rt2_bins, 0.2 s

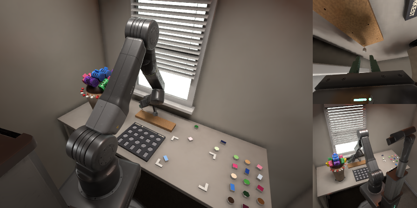R 612 22 78, 47 56 -68, -76 65 0, 28. Base. Camera -204 -259 672, 81 18 -56, 26 -96 6

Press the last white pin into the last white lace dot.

0 128 128 128 128 128 128 190 128 128 128
